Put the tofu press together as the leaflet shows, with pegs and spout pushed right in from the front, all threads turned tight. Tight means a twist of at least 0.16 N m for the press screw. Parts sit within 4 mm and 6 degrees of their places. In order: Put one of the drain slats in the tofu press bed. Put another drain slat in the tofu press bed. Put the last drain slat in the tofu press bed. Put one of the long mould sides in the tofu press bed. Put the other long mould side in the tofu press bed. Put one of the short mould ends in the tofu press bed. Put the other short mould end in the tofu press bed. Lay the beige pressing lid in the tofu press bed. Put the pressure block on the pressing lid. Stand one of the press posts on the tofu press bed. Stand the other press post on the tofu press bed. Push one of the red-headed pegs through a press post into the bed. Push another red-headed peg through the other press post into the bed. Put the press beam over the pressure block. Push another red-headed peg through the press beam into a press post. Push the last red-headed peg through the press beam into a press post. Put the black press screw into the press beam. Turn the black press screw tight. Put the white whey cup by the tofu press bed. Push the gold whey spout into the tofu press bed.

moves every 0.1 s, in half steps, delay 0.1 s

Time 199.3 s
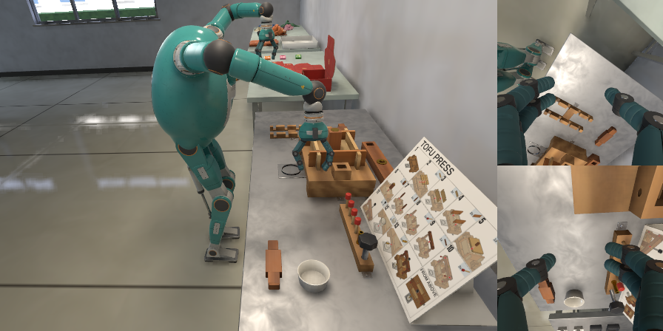C530 R542632461500597475600499497059t500461645i512538646m488538647e475543474 L519588687499600499588501548060t500539646i512462647m488462647e467534741

R450524409488502500500
R448526408488500500500
R450524409488500500500
R448524408490500500500
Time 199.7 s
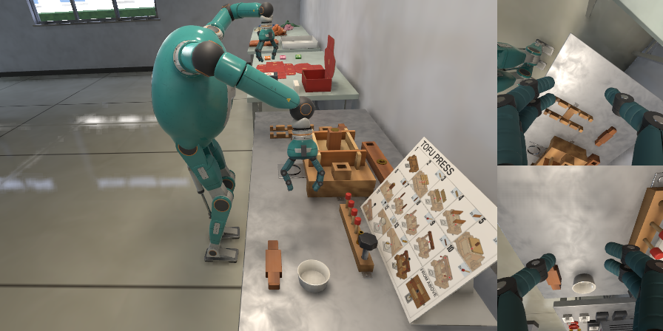C530 R531638441499594467600499496059t500461645i512538646m488538647e468544471 L519588687499600499588501548060t500539646i512462647m488462647e468534741

R449526406488500500500
R449526406488500500500
R450524409488500500500
R450524409488500500500
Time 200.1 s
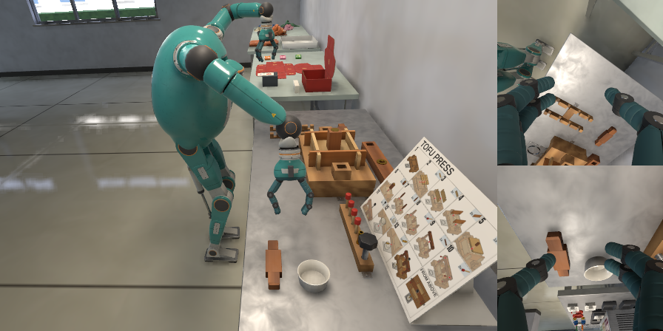C530 R519643420499591459600500496059t500461645i512538646m488538647e464546469 L519588687499600499588501548060t500539646i512462647m488462647e468534741

R452528413490500500500e506518499
R455532419490500500500
R472540447492500501500
R484546473
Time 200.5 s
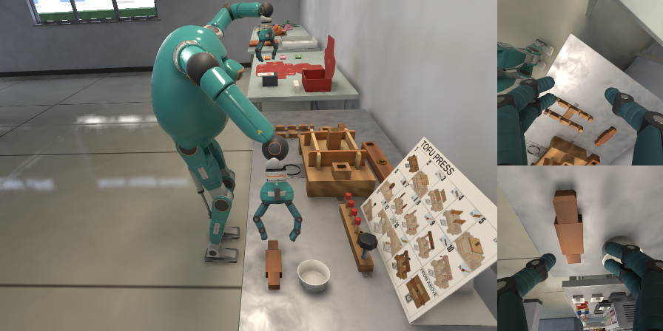C530 R510650404498588453600500497059t500461645i512538646m488538647e466552469 L519588687499600499588501548060t500539646i512462647m488462647e468534741

R496530489
hold
hold
hold
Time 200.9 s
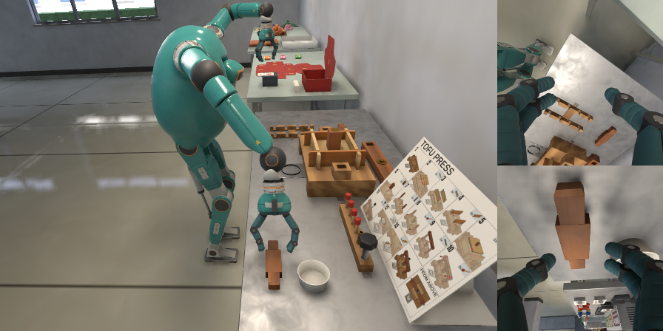C530 R509654402498588453600500497059t500461645i512538646m488538647e468555470 L519588687499600499588501548060t500539646i512462647m488462647e467534741

R494514501
R490528500
R492538501
R496538499498502500500
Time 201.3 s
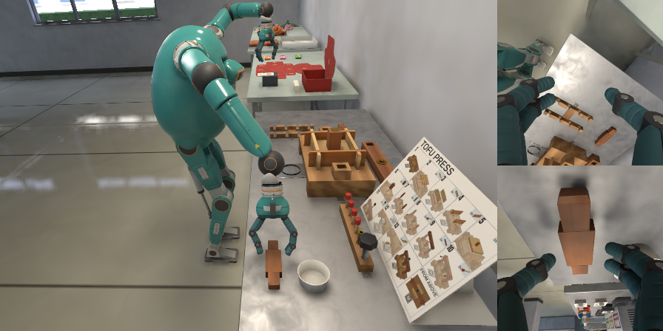C530 R508659402498588453600500497059t500461645i512538646m488538647e468558470 L519588687499600499588501548060t500539646i512462647m488462647e468534741

R500532500
R500524500500500500500
hold
R500504500
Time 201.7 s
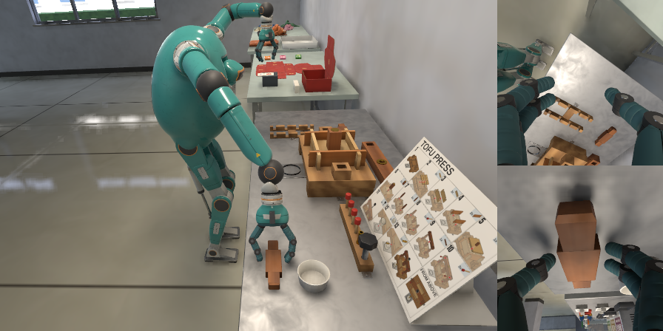C530 R508664402498588452600500496059t500461645i512538646m488538647e470563471 L519588687499600499588501548060t500539646i512462647m488462647e468534741

hold
Rt500508500i500492500m500492500
Rt500512500i500488500m500488500
Rt500512500m500488500
Rt500499500i500497501m500499500
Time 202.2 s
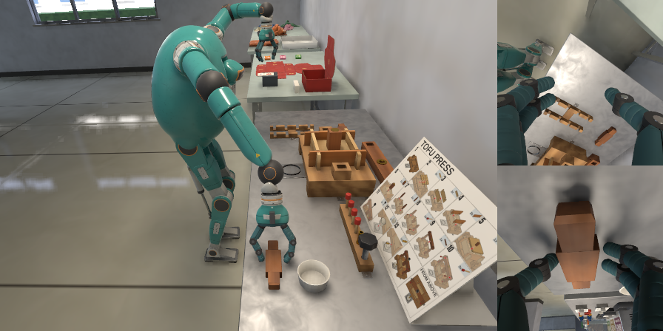C530 R508664402499588452600500496044t500470645i512531646m488530647e470563471 L519588687499600499588501548060t500539646i512462647m488462647e468534741

Rt500506499i500497500m500495499
Rt500515496i500490498m500488497
Rt500524491i500483495m500481494
Rt500521492i500482495
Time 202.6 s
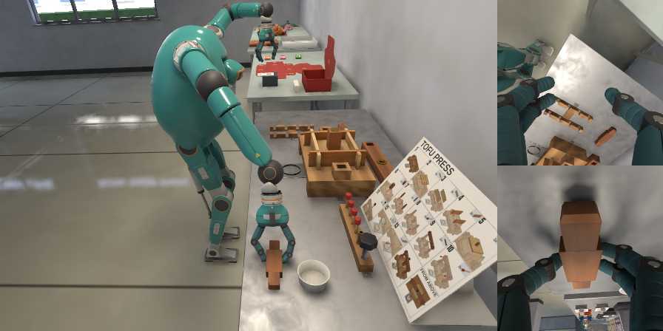C530 R508664402499588452600499496038t500473645i512529646m488528647e470563471 L519588687499600499588501548060t500539646i512462647m488462647e468534741

Rt500522492i500481495m500479494
hold
Ri500481495
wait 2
R498478502500498502500
R501454504499494504500
R515436517496480513500
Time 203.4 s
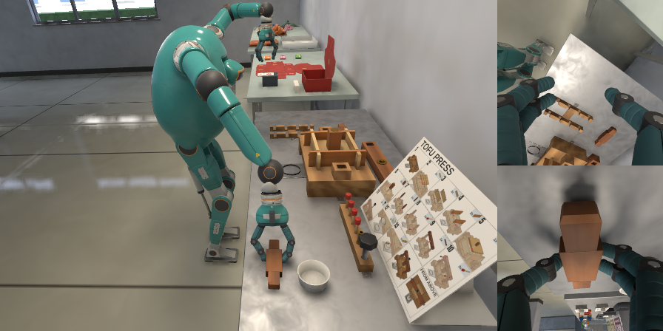C530 R508661402498588452600500497038t500473645i512529646m488528646e468559470 L519588687499600500588501548060t500539646i512462647m488462647e468534741

R525432533494466525500
R532436540493458531500
R534446542493454531500
R533452544492454533500
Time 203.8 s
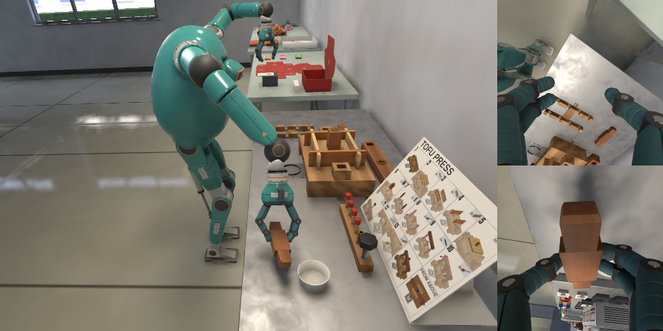C530 R514647409495585447595519523038t500473645i512529646m488528646e466549470 L519588687499600500588501548060t500539646i512462647m488462647e468534741

R534452542490454533500e507474505
R537454545492454533500e509474508
R537454545492454535500
R535458546492454535500
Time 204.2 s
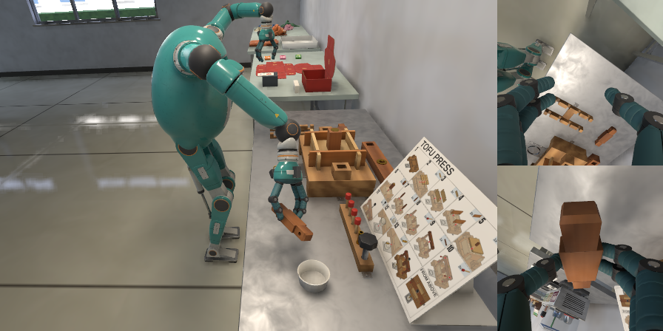C530 R522637419494580441574544552038t500473645i512529646m488528646e468544471 L519588687499600500588501548060t500539646i512462647m488462647e468534741

R537460547492454535500
R537462547492456535500
R538464549492456535500
R540468551494456537500
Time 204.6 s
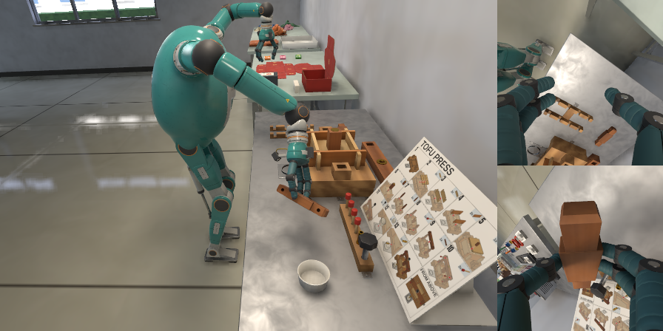C530 R530628429495575434538563568038t500473645i512529646m488528646e471542473 L519588687499600500588501548060t500539646i512462647m488462647e468534741

R540472551493458539500
R542476552491460539500e545492522
R544480554491460539500
R545484556493460541500
